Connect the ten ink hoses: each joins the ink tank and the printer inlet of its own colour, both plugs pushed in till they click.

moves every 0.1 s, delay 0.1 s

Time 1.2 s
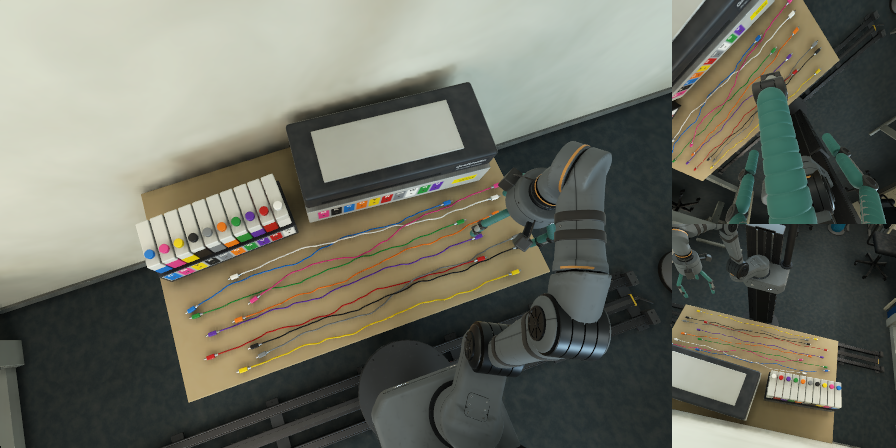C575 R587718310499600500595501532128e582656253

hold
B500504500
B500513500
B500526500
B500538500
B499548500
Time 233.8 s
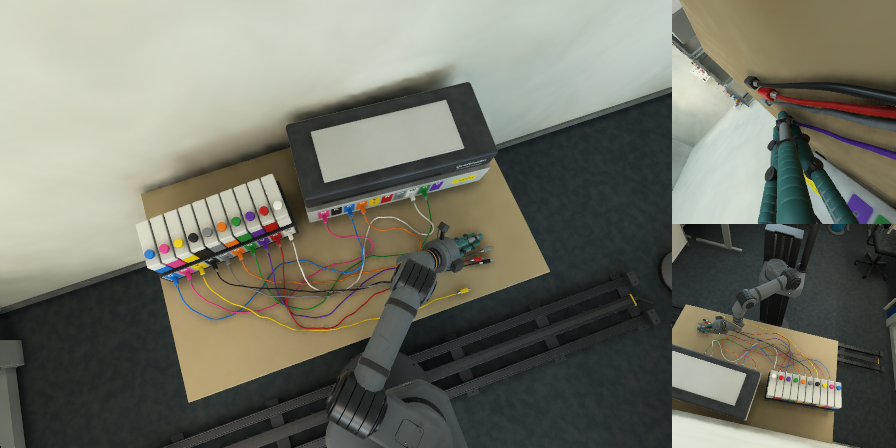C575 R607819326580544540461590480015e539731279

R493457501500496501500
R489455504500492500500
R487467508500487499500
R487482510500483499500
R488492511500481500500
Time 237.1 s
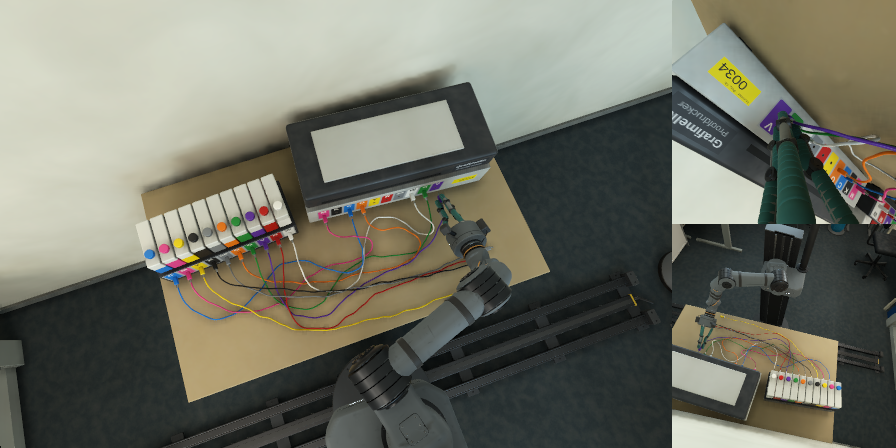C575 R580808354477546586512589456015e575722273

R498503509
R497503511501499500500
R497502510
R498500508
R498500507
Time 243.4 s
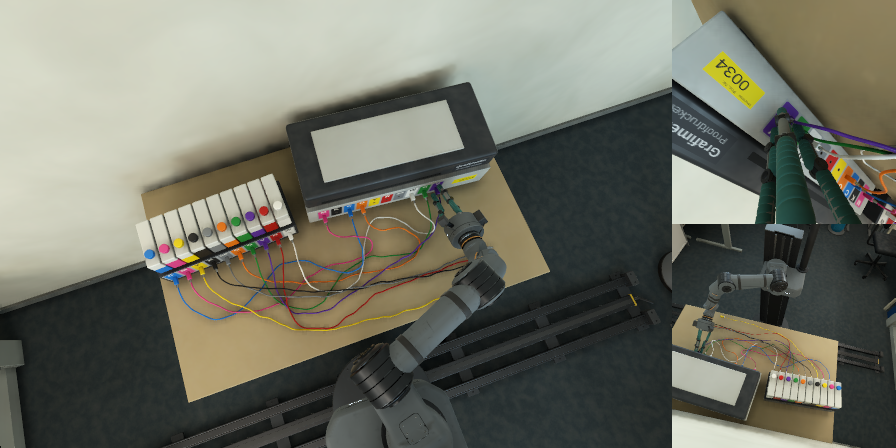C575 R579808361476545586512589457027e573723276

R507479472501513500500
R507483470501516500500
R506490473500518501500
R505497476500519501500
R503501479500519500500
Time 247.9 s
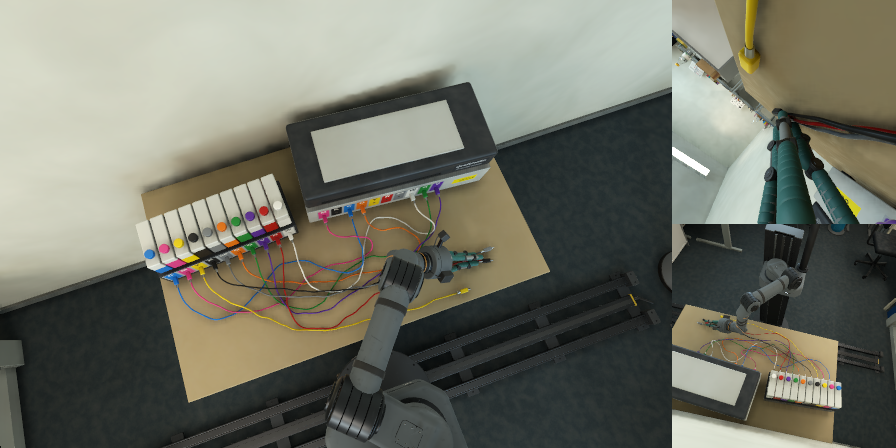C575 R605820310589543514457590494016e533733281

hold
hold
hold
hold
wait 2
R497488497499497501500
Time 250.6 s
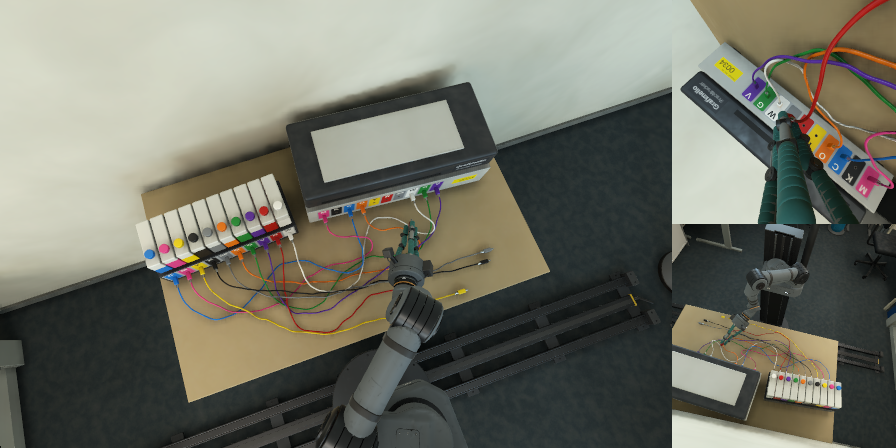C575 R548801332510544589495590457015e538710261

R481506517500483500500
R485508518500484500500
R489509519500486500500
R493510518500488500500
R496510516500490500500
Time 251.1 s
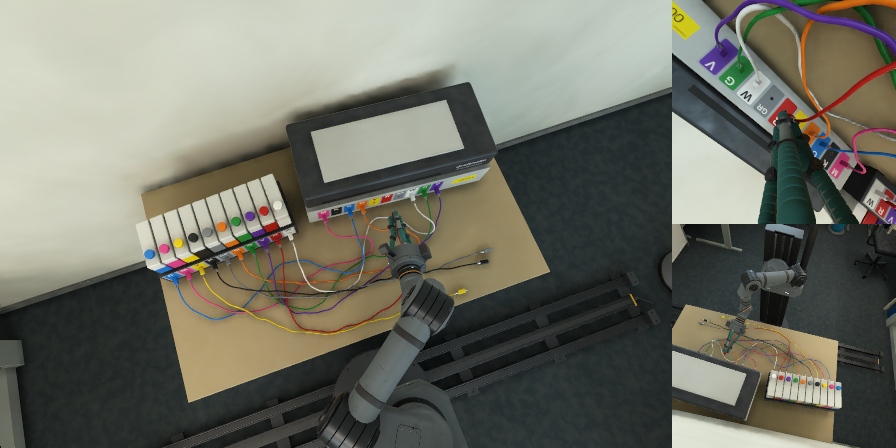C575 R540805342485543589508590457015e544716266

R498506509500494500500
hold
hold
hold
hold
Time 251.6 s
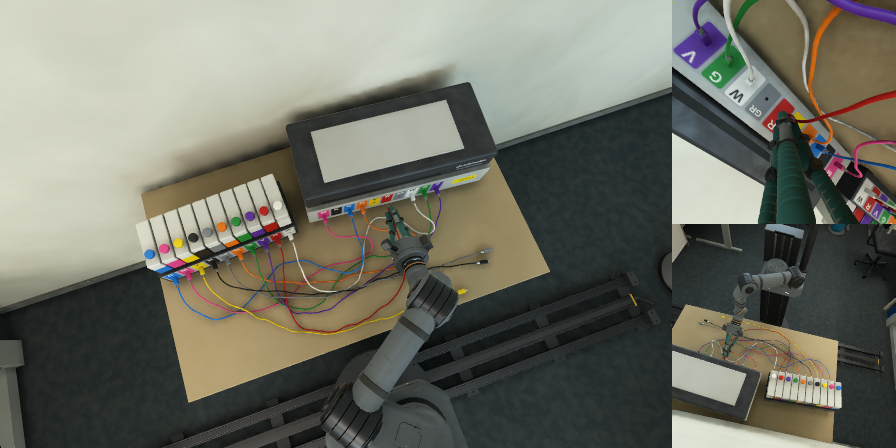C575 R539807344480543588510590458015e546717268

R501501501
hold
hold
hold
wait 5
R498502508
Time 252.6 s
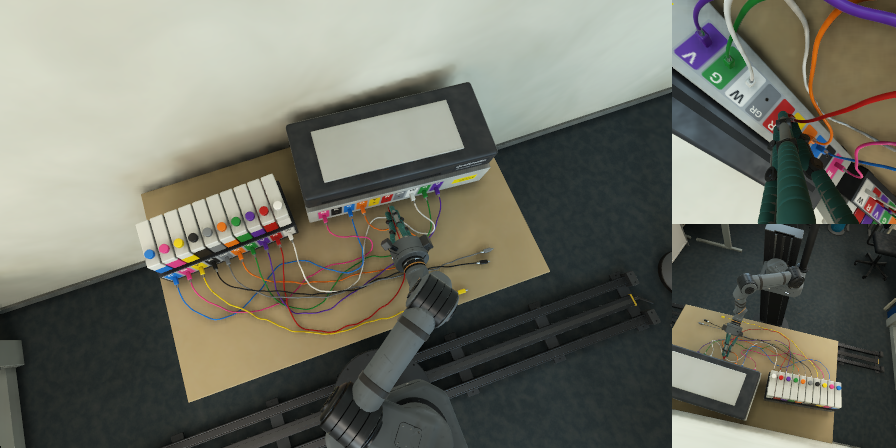C575 R539807344480543588510590458015e546718268

R496504515499499500500
R496503514
R497500509
R498499507
R497499509
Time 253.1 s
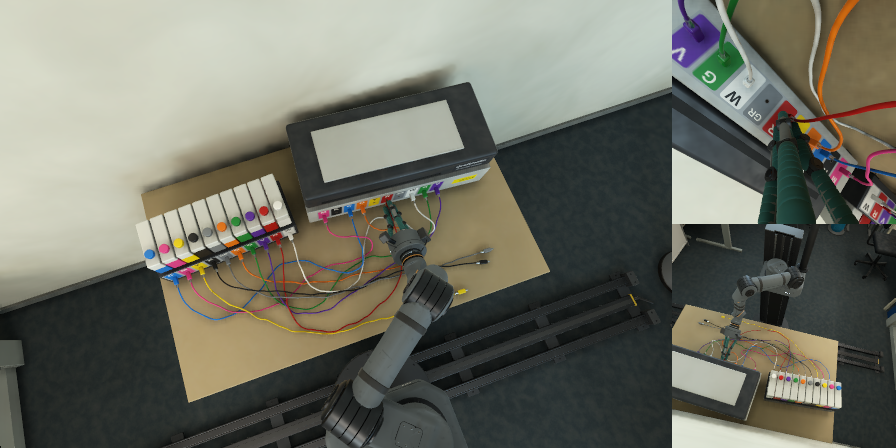C575 R537808349479545587510589456015e544719271

R496499512
R495499515
R495499515
R497500510
R498499506
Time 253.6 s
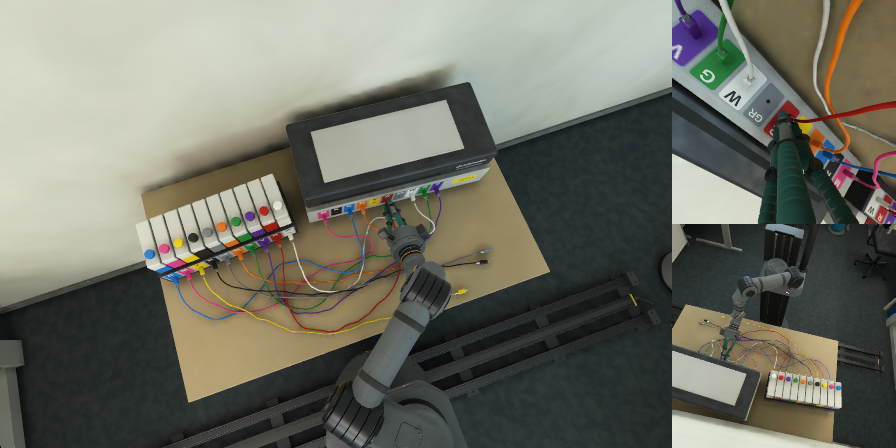C575 R537808351479546587510589456015e543718272

R500499503
R501499500
R501499498
hold
R501499498
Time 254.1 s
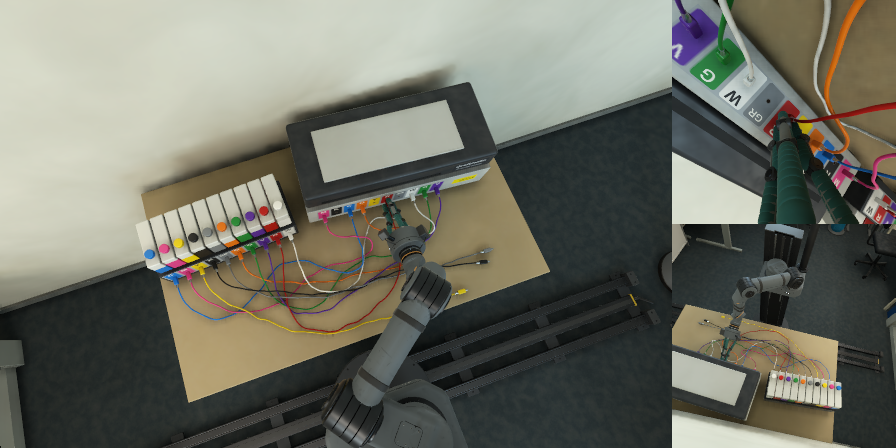C575 R537808351479544587510590457015e544719272

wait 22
R500500500
hold
hold
hold
hold
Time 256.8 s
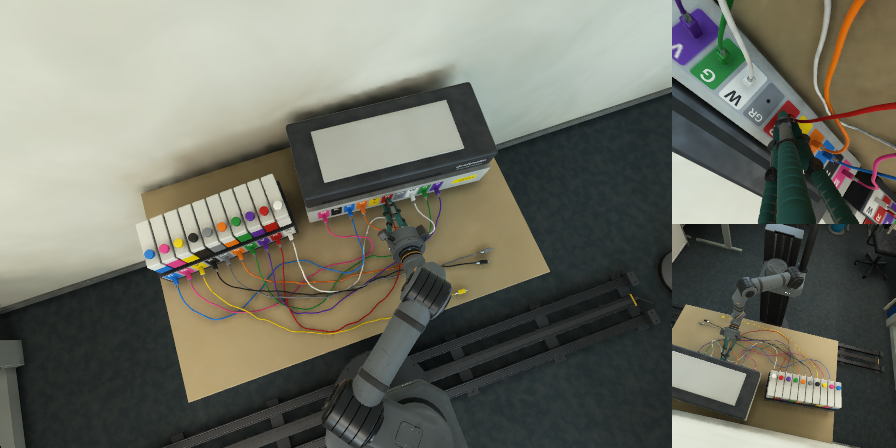C575 R537808351479544587510590457015e544719272

R500500500500500500512
hold
hold
R500500499
hold
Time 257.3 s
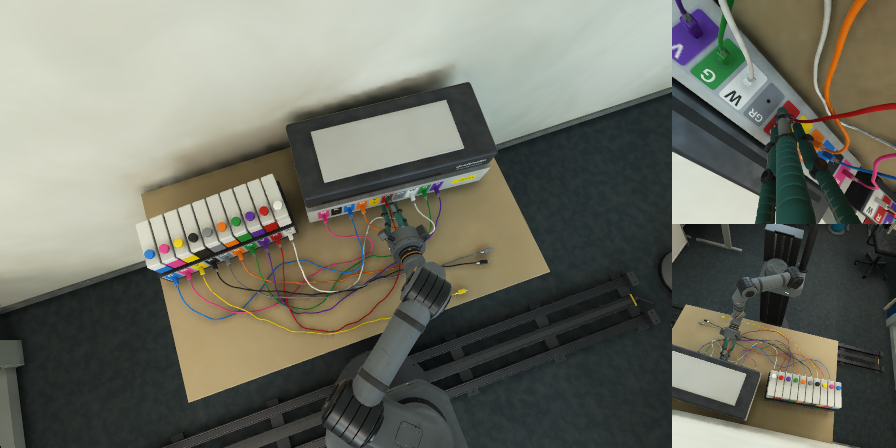C575 R537808351479544587510590457028e544719272

hold
R502495495500502500500
R506486483500505500500
R511480474501510500500
R517480471501515500500
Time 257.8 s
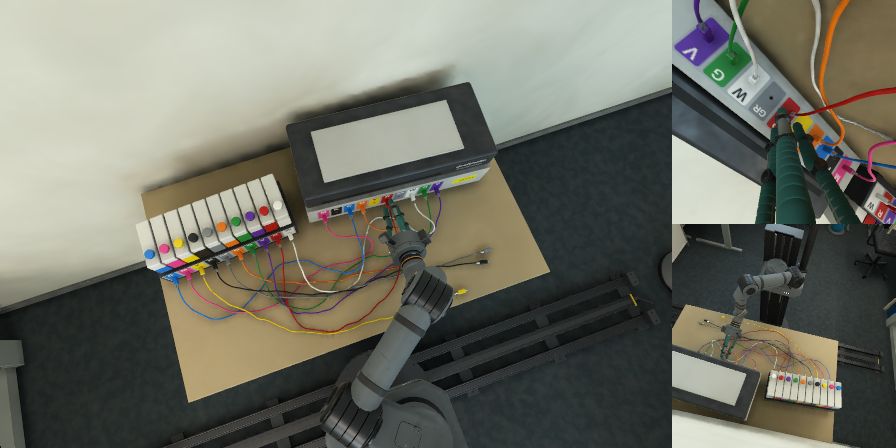C575 R540803344486544589507590457028e543713267

R521486473500518500500
R524493477500519500500
R525499482500519500500
R525503484500519500500
R525504485500520500500
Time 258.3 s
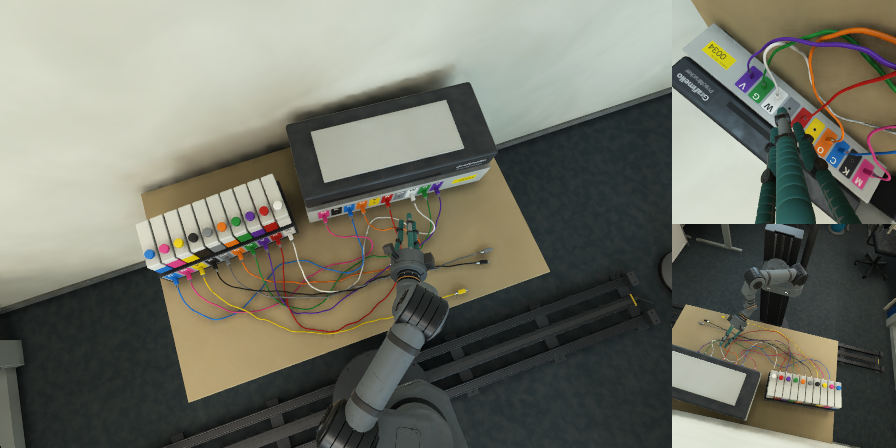C575 R554800331520544588490590457027e537708261

R526505485500520500500
R525505485500520500500
R525505485500520500500
R525504485500520499500
R525504485500520499500
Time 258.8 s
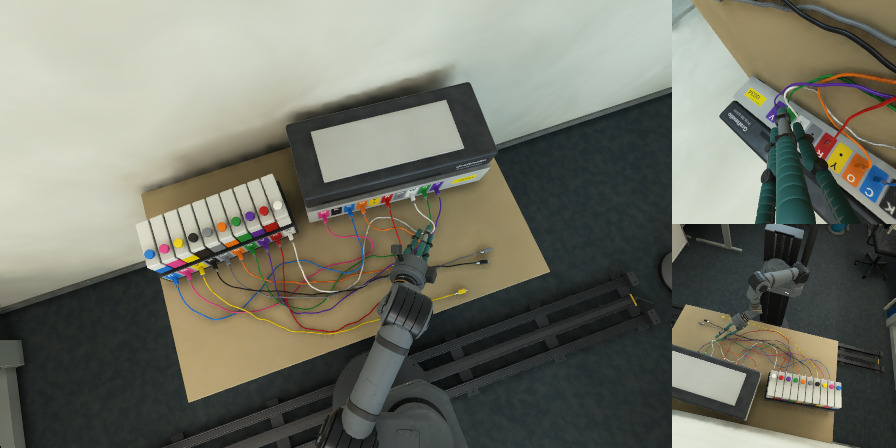C575 R568802323550544575476590464028e530711262

R524504485500519500500
R524504484500519500500
R525504484500520500500
R525504484499520500500
R524504484499520500500
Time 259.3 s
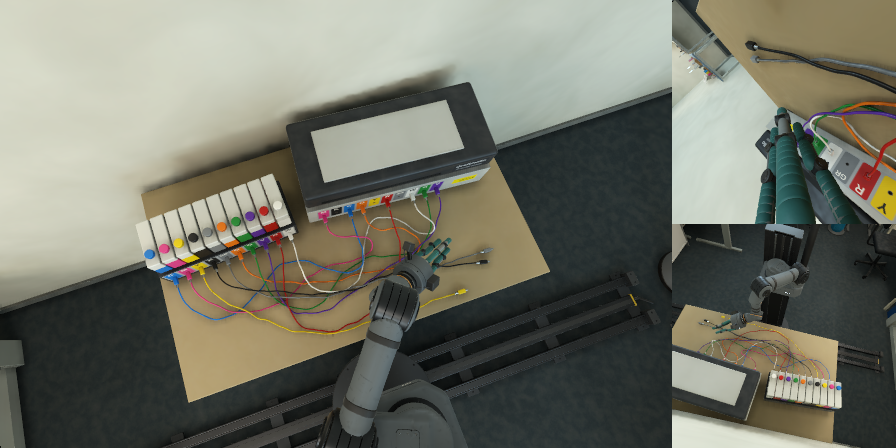C575 R581804314573544552464590474027e525713266

R523505484500519500500
R522507486500519499500
R522508488500518499500
R520511490500517500500
R518513492500517500500
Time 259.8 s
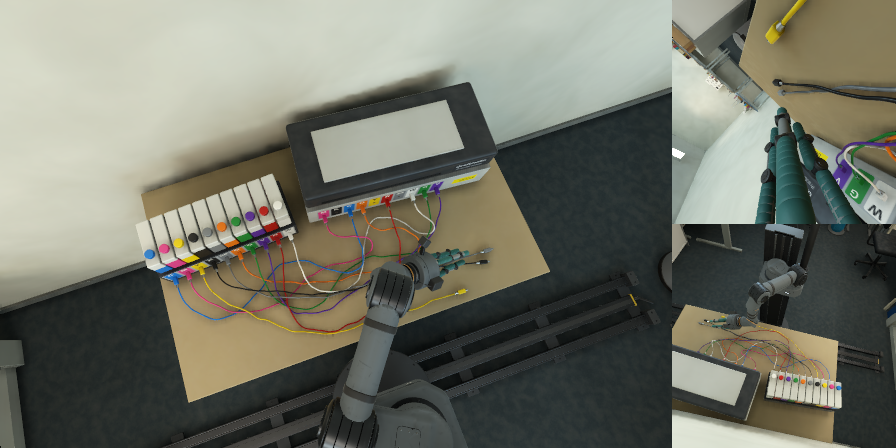C575 R592808308585544528458590487027e525718273

R514515495500515500500
R511517498500513500500
R507513499500509500500
R503506499
hold
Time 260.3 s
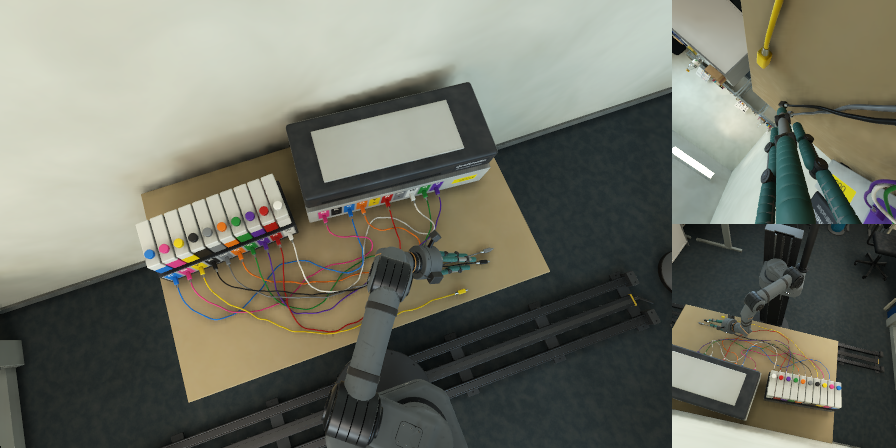C575 R597815307589544510457590495028e525727280

hold
hold
hold
R510501501
R519502501
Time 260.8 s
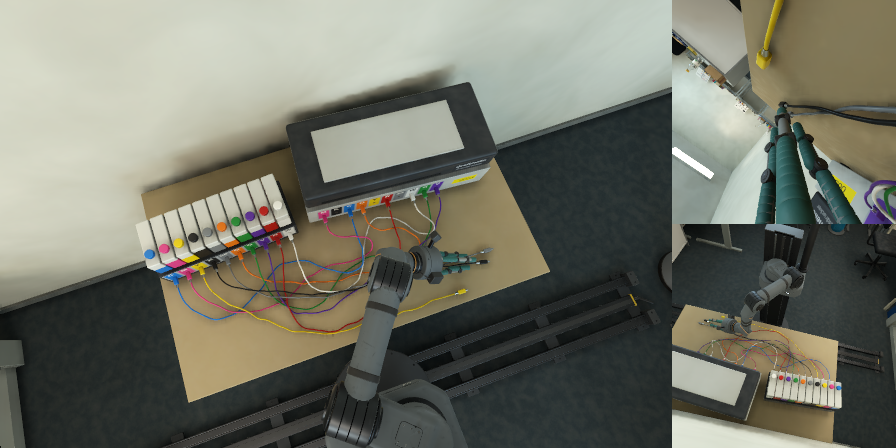C575 R600815307589544510457590495028e527727280

R523503500500501500500
R522503501
R518505502
R515508501
R509510501
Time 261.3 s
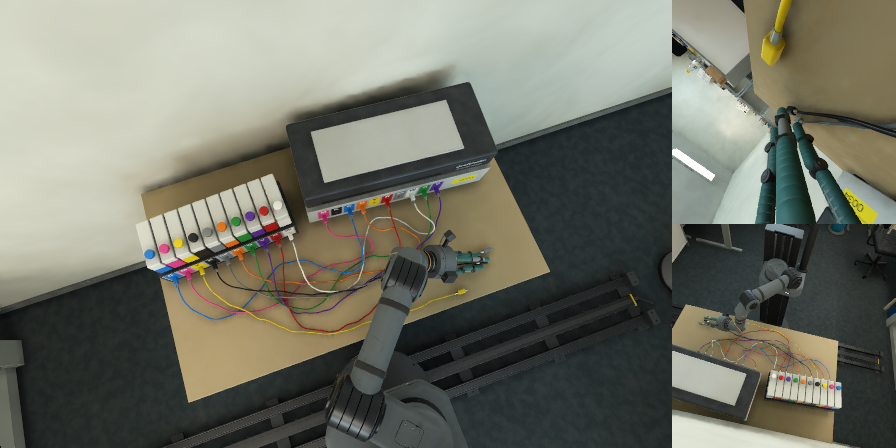C575 R610818307590544509457590495028e535730281

R505511500
R501509500
R500504500500500500472
R500503499500500501500
hold
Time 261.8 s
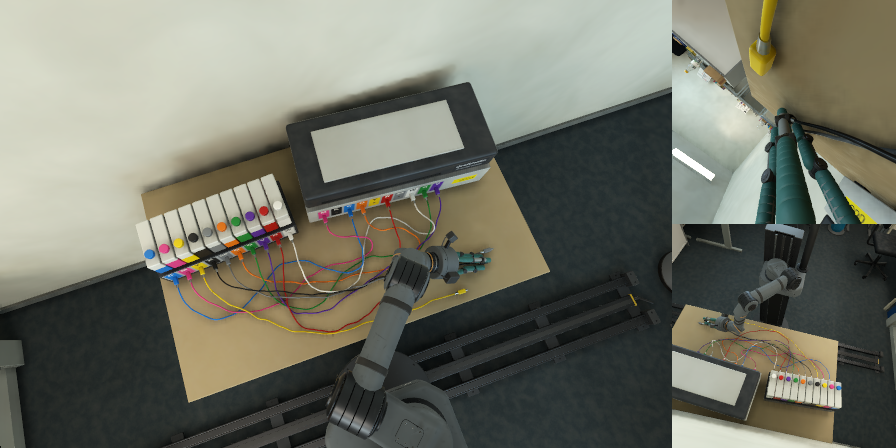C575 R611821308590543510457590495021e536734281

hold
hold
hold
hold
hold
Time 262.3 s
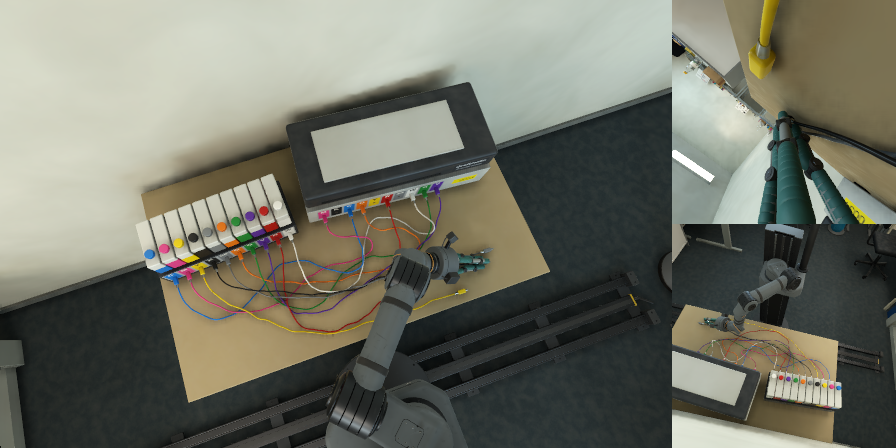C575 R611821307589544509456590495015e536733281

hold
hold
hold
R499500499
hold
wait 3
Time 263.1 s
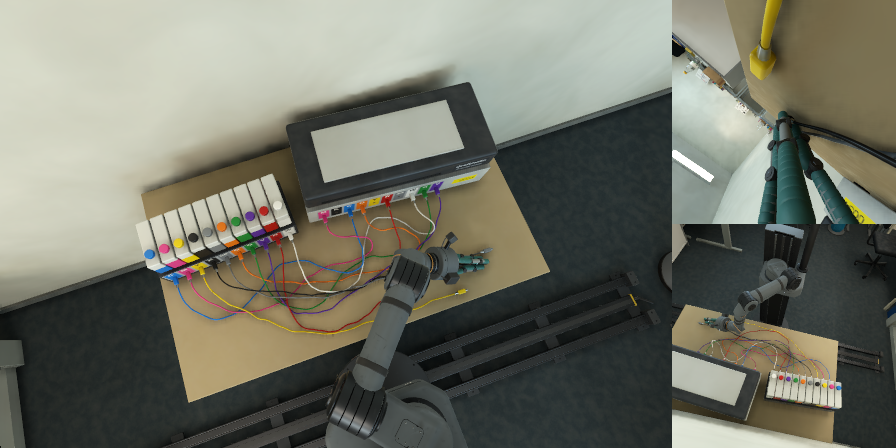C575 R610821307589544509456590495015e536733281

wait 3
R497487501500496500500
R493472501500491500500
R484464502500487500500
R475465503500484500500
R467474506500483499500
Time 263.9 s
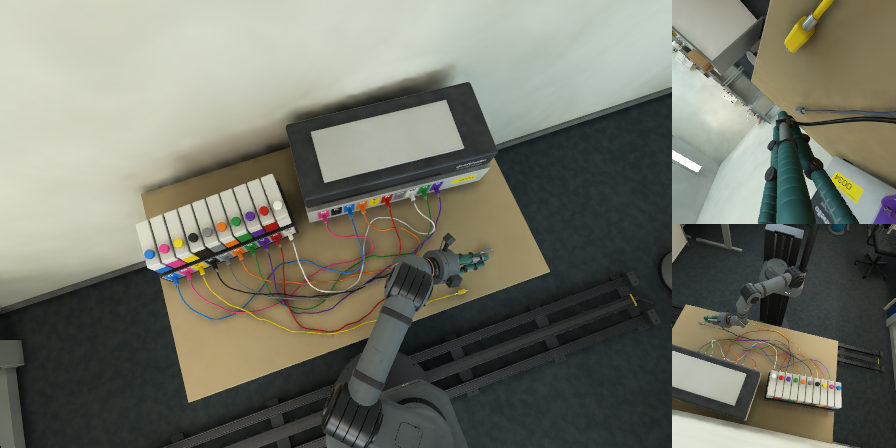C575 R602806308585544530458590486015e534718273

R461484508500483499500
R455492509500483499500
R452497509500483500500
R451499508500483500500
R451499508500482500500
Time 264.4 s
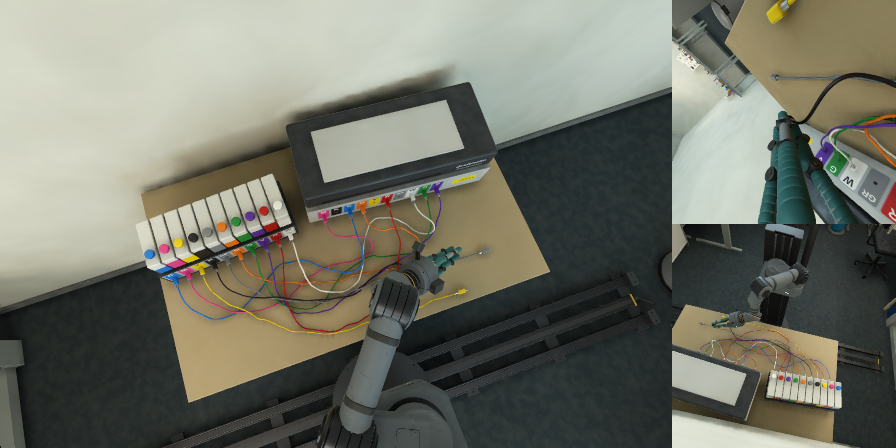C575 R576802312571544555465590473015e523712265

R450499509500482500500
R450500509500482500500
R450500508500482500500
R451499508500482501500
R451499508500482500500
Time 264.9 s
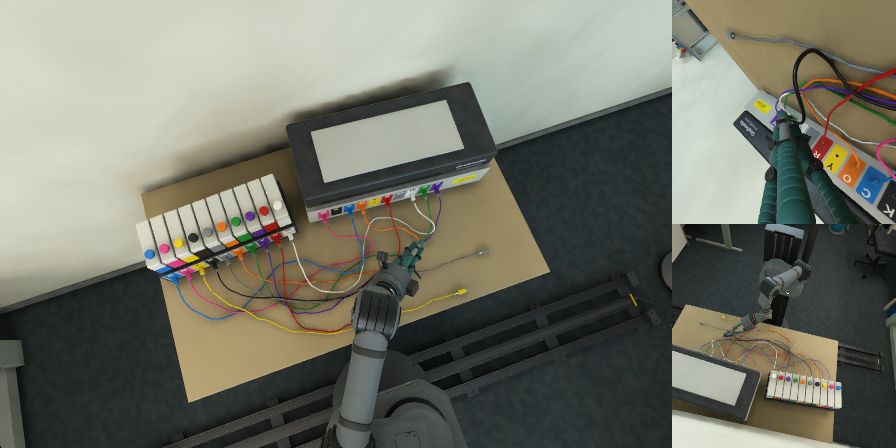C575 R551802316550544574475590464015e514710259

R451500508500482500500
R450499508500482500500
R450499507500482501500
R450499507500482501500
R450500508500482500500
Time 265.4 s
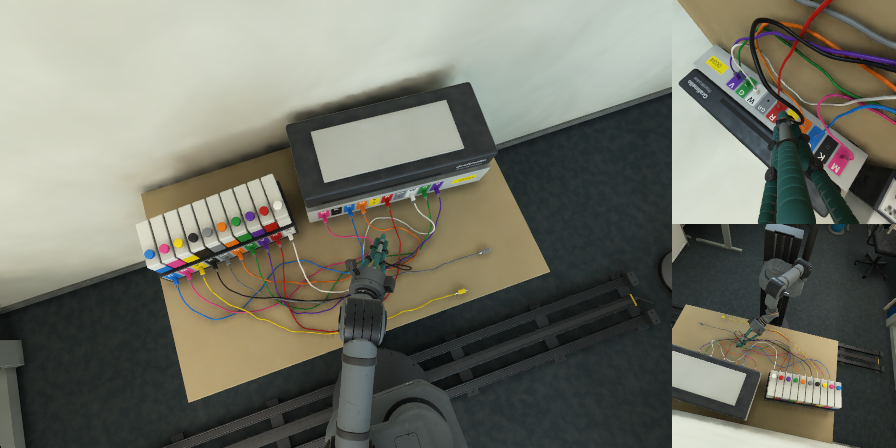C575 R521801320520544588490590457015e508710256

R453501509500482500500
R459502510500483500500
R467504512500483500500
R475506514500484501500
R482508516499485501500
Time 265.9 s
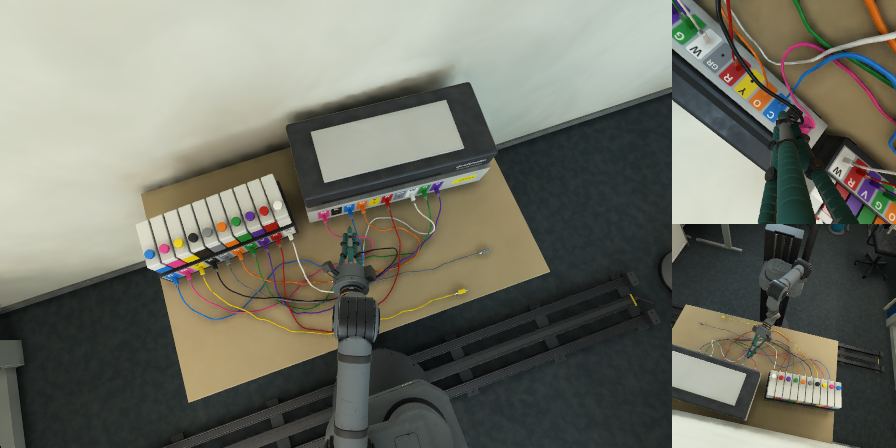C575 R502804327492544589504590456015e507712259

R487509518499486500500
R493510516500488500500
R497509514500490500500
R499505508500494500500
hold
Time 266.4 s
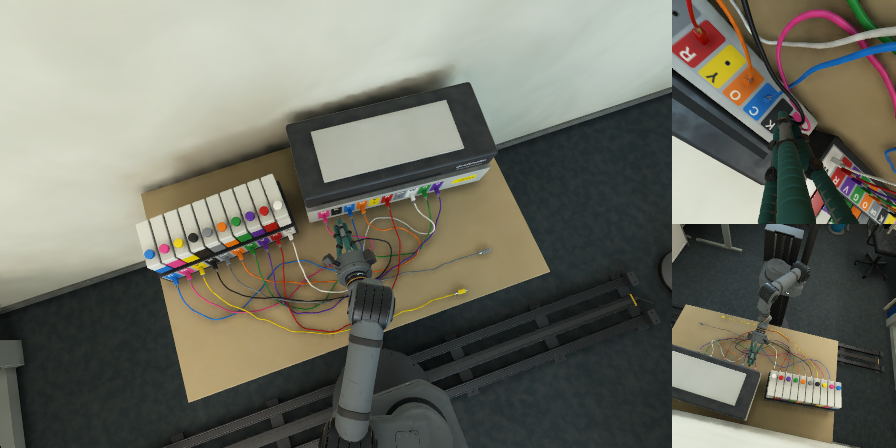C575 R498808333477544587512590457015e515716265

R501499500
hold
hold
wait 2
R501500501
hold
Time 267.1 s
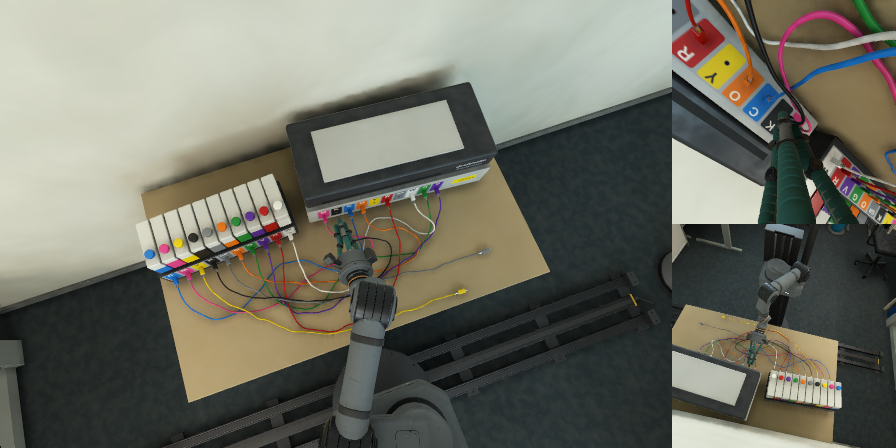C575 R498808333477544587512590457015e515716266

hold
hold
hold
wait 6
R498502508
R496505515501499501500
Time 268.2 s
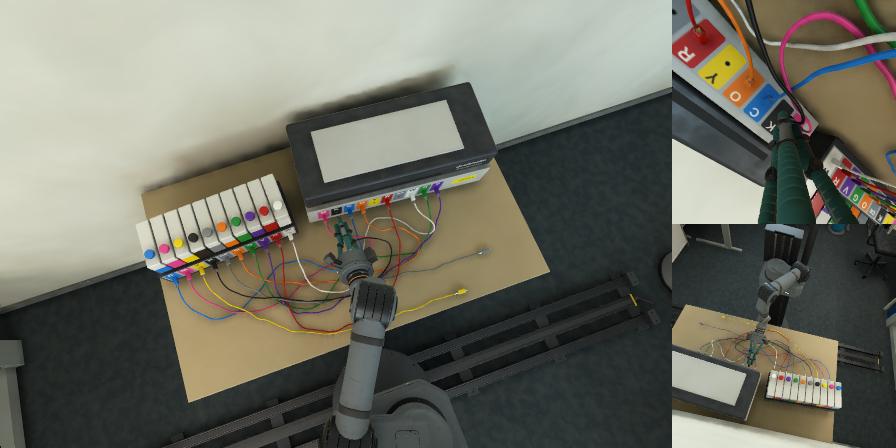C575 R498808335477544587512590458015e515716266

R496504513
R498501508
R499499507
R499499510
R498499513
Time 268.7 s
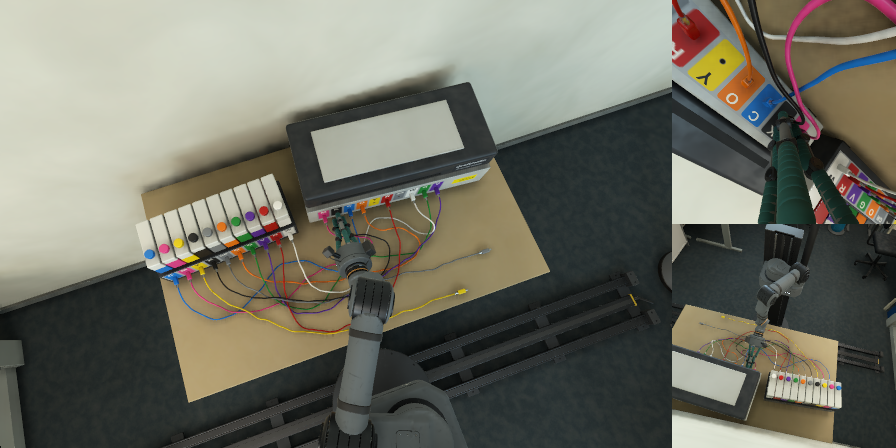C575 R497809339476544586511590457015e514718268

R498499516
R498499515
R499499510
R499499507
R500499503
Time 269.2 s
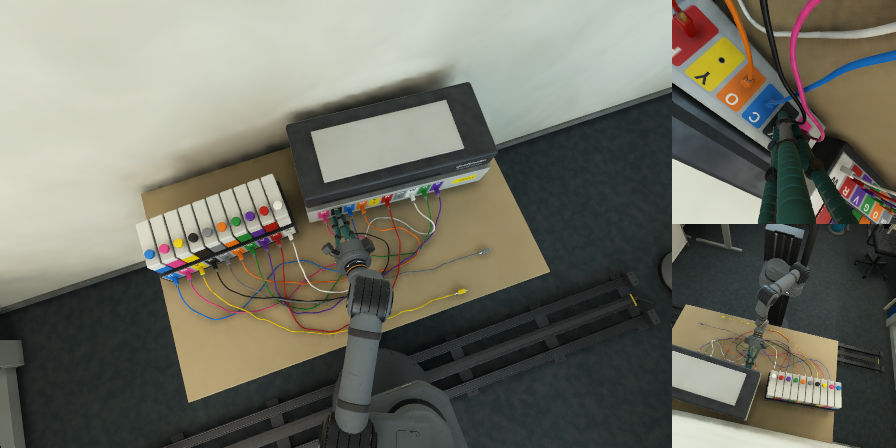C575 R496809341476545586511589457015e513718269

R500499500
R501499498
R501499498
hold
hold
hold
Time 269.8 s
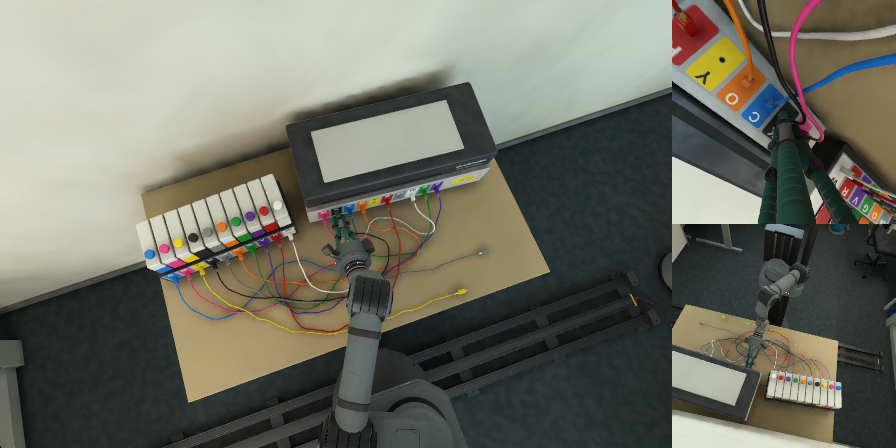C575 R496809341476543587511590458015e513718269

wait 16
R500500499
hold
hold
hold
R500499500500500500512
hold
hold
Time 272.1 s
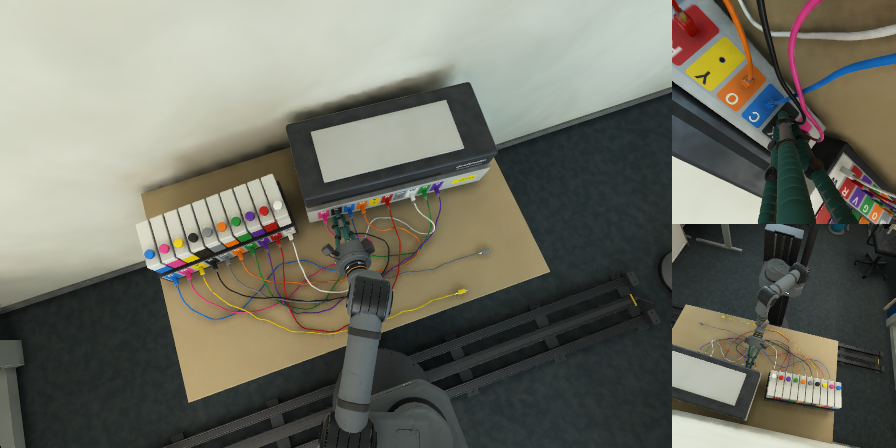C575 R496809340476543587511590458022e513718269

hold
R501499499
R505491489500503500500
R510482478500507500500
R521479472500512500500
